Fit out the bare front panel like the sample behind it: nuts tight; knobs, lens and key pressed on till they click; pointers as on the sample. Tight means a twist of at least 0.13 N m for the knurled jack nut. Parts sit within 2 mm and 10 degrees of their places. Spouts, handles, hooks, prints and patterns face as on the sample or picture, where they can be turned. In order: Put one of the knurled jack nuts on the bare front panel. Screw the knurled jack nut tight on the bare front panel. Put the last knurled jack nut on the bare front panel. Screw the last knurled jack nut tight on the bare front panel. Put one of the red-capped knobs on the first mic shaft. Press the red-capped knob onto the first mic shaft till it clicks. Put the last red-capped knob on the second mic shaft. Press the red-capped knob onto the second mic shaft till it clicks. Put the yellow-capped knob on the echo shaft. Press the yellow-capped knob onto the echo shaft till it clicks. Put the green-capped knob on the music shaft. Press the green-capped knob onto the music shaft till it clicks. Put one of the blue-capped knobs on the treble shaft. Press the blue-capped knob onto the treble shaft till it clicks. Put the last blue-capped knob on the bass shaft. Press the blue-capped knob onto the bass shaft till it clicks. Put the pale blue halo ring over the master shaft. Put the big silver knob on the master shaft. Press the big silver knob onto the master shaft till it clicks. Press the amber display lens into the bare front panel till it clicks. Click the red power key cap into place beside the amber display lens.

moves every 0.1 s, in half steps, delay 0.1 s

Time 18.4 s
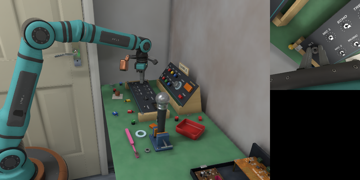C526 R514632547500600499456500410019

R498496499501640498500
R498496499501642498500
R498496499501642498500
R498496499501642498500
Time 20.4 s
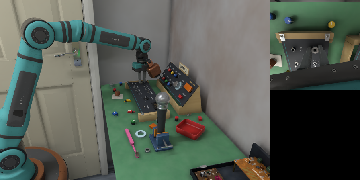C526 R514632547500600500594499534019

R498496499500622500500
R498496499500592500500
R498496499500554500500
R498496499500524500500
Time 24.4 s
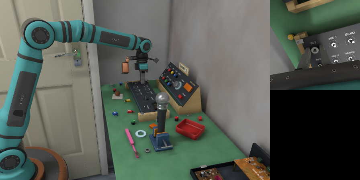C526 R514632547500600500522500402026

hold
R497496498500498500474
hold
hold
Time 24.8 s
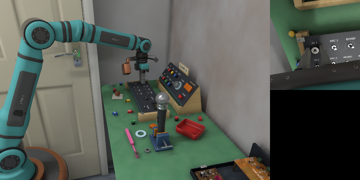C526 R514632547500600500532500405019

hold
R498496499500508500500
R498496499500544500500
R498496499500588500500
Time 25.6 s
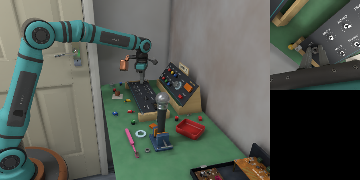C526 R514632547500600500456500410019

R498496499501640498500
R498496499501640498500
R498496499501642498500
R498496499501642498500
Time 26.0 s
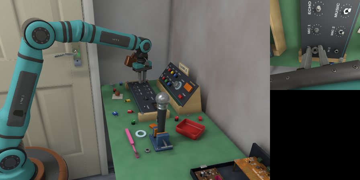C526 R514632547500600499405500469019

R498496499501642498500
R498496499501640498500
R498496499501640498500
R498496499501640498500
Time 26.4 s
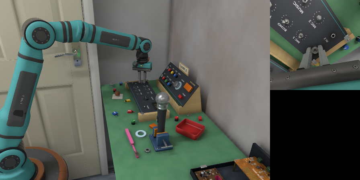C526 R514632547500600500412500547019

R498496499500640497500
R498496499500642497500
R498496499500642497500
R498496499498642499500
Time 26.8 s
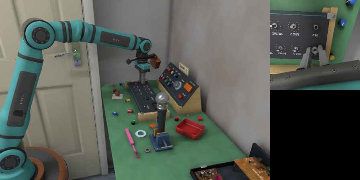C526 R514632547500600500463500593019

R498496499500640500500
R498496499500640500500
R498496499500640500500
R498496499500642500500
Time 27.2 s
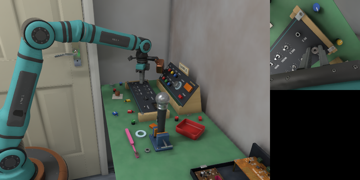C526 R514632547500600500541500591019

R498496499500642500500
R498496499500642500500
R498496499500640500500
R498496499500638500500
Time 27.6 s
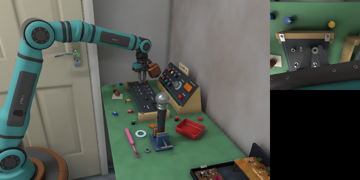C526 R514632547500600500597500524019

R498496499500628500500
R498496499500610500500
R498496499500574500500
hold
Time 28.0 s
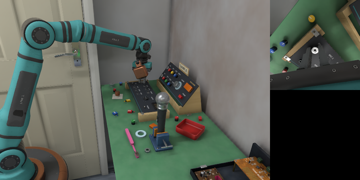C526 R514632547500600500592500461019

hold
hold
hold
hold
R498496499500500500510
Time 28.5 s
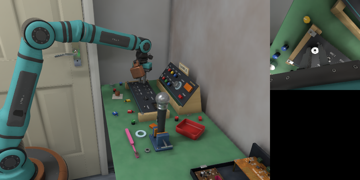C526 R514632547500600500589500455019

R498496499500500500507
hold
hold
R497496498500476500500
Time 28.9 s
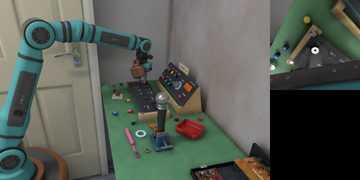C526 R514632547500600500589500455026

R497496498500432500500
R497496498500390500500
R498498499500366500500
R500498497500358500500
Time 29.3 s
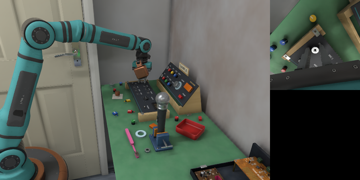C526 R514632547500600500600500493026

R498498499500356500500
R498496499500356500500
R498496499501356498500
R498496499501356498500
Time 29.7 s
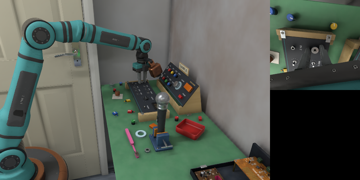C526 R514632547500600500580500560026

R497496498501356498500
R497496498500356500500
R498496499500356500500
R500498497500356500500
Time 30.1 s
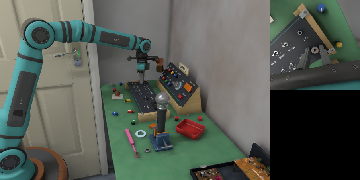C526 R514632547500600500511500599026

R500498497500354500500
R498496499500354500500
R498496499500356500500
R498496499500356500500
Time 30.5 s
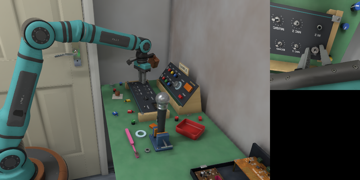C526 R514632547501600500427501568026

R497498498500356500500
R497496498500356500500
R498496499499356502500
R498496499499356502500
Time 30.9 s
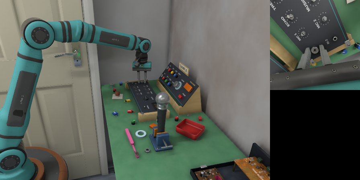C526 R514632547501600500400501493026

R498498499499354502500
R498498499500354500500
R498496499500356500500
R498496499500356500500
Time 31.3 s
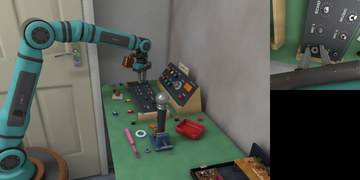C526 R514632547501600500438500422026

R498496499499356502500
R498498499499372502500
R498498499500400500500
R498498499500434500500
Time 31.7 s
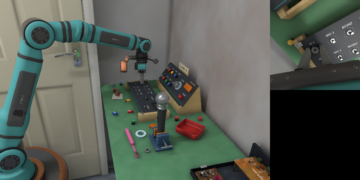C526 R514632547500600500511500401026

hold
hold
hold
R498496499500500500474
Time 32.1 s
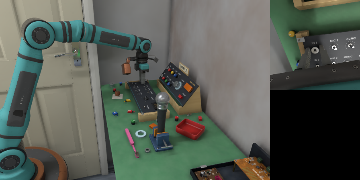C526 R514632547500600500532500405026

hold
hold
hold
R498496499500522500500
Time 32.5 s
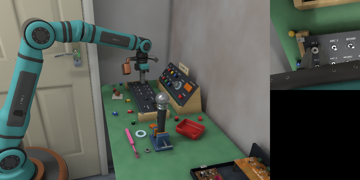C526 R514632547500600500532500405019

R498496499500562500500
R498496499500600500500
R498496499500620500500
R498496499500628500500
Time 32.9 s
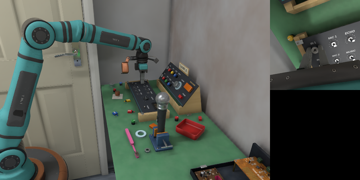C526 R514632547500600500505500400019

R498496499500630500500
R498496499500632500500
R498496499500632500500
R498496499500632500500
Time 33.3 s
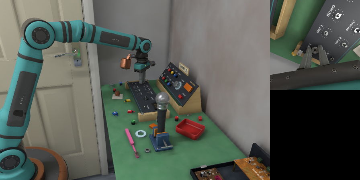C526 R514632547500600500437500423019

R498496499500632500500
R498496499500630500500
R498496499500630500500
R498496499501632498500
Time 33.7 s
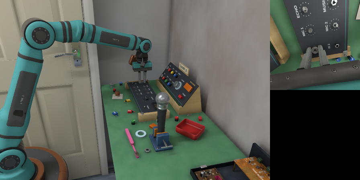C526 R514632547500600500400500496019

R498496499501632498500
R498496499501632498500
R498496499500632500500
R498496499500616500500
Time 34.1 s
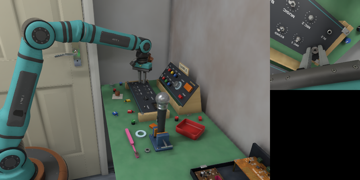C526 R514632547500600500424500565019

R498496499500588500500
R498496499500556497500
R498496499500528497500
hold
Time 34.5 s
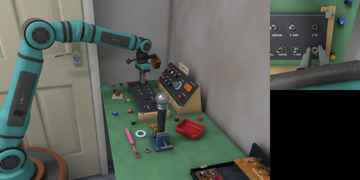C526 R514632547500600500463500593018

R497496498500504500500
hold
hold
hold
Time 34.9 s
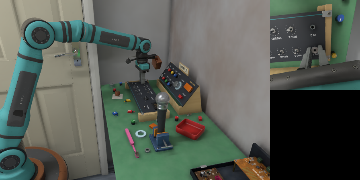C526 R514632547501600500466500594018

R498496499500516500500
R498496499500530500500
R498496499500530500500
hold
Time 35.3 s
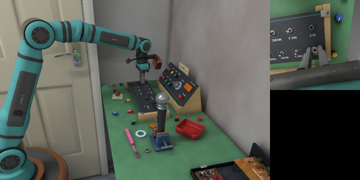C526 R514632547500600500472500596018

hold
hold
hold
R497496498500506500510
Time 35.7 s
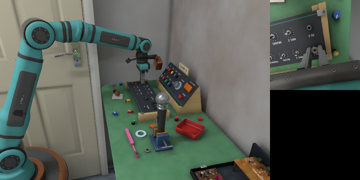C526 R514632547500600500478500598018

R497496498500506500508
hold
R498498499500502500500
R497494498
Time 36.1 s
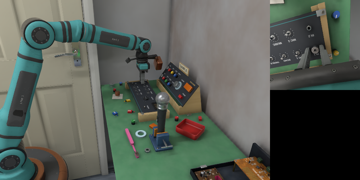C526 R514632547500600500480500598026

R489476494501500498500
R480454487502498494505
R466434459503494487500
R458426427506490479500
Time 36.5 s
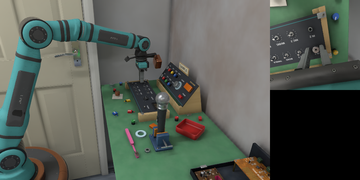C526 R512627545503600500479500598026

R459430393508488473500
R465440375508488470500
R474454366508488470500
R480462361508486470500
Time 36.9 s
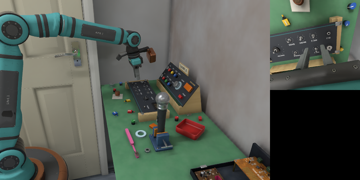C526 R506617526518598505473500596031

R486468358509486469500
R488472355510486470500
R491476354510488470500
R494480354510488470500
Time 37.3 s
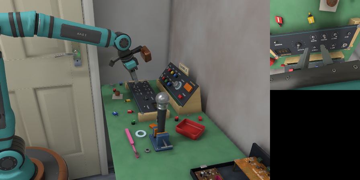C526 R504613506532594512466499594031

R495482355510488470500
R496484354510488470500
R499486353512488471500
R502488353512488471500
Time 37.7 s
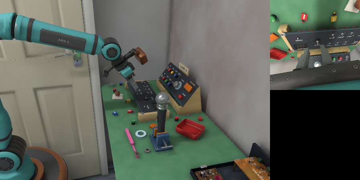C526 R503610479547585522458500591031

R504492354514486473500
R505494355514486473500
R510496356514488473500
R511498355514488473500
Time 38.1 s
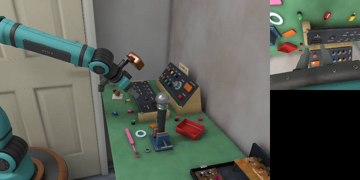C526 R504609456557575533451499587031

R512502356510490477500
R515508355508492483500
R520512356
R525520355
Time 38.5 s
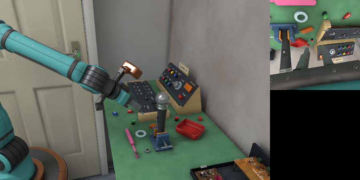C526 R506610435563567540447500585031

R532528360
R540542369
R544566403
R543588437
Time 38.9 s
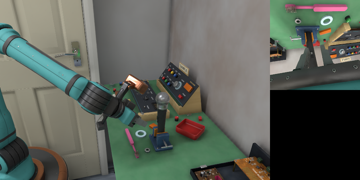C526 R512615412563566540446500584031

R529592469
R514582488
R502554497
hold
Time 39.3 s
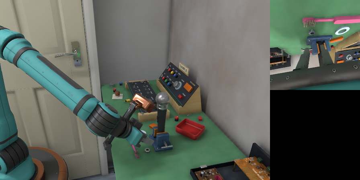C526 R516630406563566540447500585031

hold
hold
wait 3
R499498504
hold
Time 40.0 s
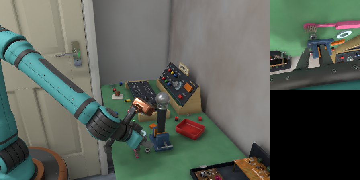C526 R516632406563566540447500585031

hold
hold
hold
R498508503
R498520503
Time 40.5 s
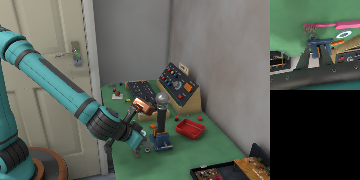C526 R516632407563566540447500585031

R499532502
R499538502
R499532502
R499524502
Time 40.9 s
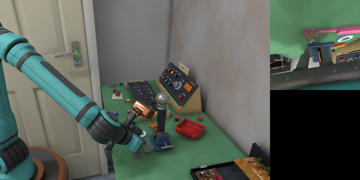C526 R516637407563566540447500585031

hold
R499506502
hold
R499498502501500498469
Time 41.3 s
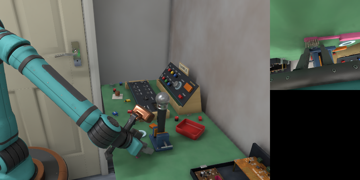C526 R517640407563566540447500585031

hold
hold
hold
hold
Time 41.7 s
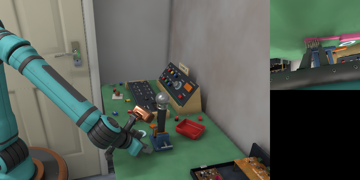C526 R517640407564566540447500585019

hold
R486480505
R475460513498498499500
R457442540498492499500
R444434570500488500500
R442440599499486502500
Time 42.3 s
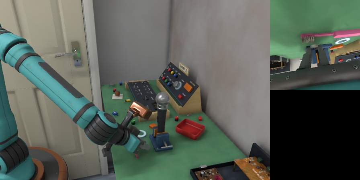C526 R514636409564566541446500584019

R444448619500484500500
R453458630500482500500
R458466637500482500500
R462472638500482500500
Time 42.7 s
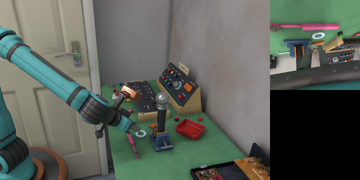C526 R504627429559566546438501578019

R466476640502482501500
R467480641502482501500
R472482642503484500500
R474484642501484498500
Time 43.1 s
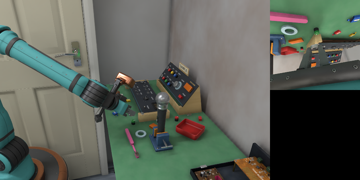C526 R499623449555566551432500573019

R476486643501484498500
R478490644500482500500
R480492644502482501500
R482494645502482501500
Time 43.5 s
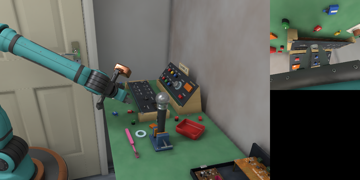C526 R495621475549566556424501566019

R485496645503482500500
R488498644501482498500
R490498644501482498500
R495500645501482498500
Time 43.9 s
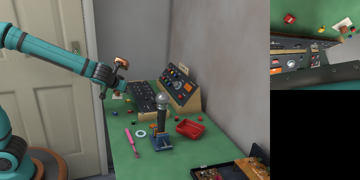C526 R493621499544566561418501558019

R496502646502484501500
R500506644502484501500
R506510643502484501500
R514516639501482498500
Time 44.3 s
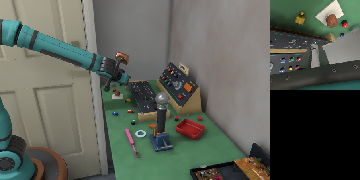C526 R493622522538567564414500550019

R523520631501484498500
R534524604501486498500
R535524572503488500500
R528516539
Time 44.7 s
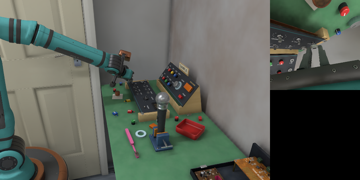C526 R496625541533567567410501543019

hold
R505500504500500500500
hold
hold
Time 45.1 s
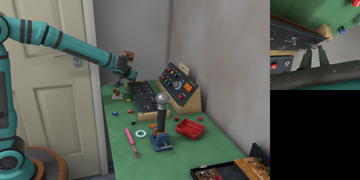C526 R500627546530566569409500540019

hold
R500502497
R501506496
R501510496
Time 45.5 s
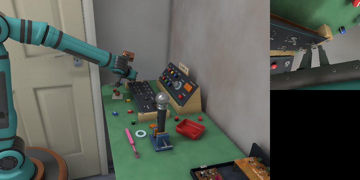C526 R500628546531566568409500541019

R500510497
R498506499
hold
hold
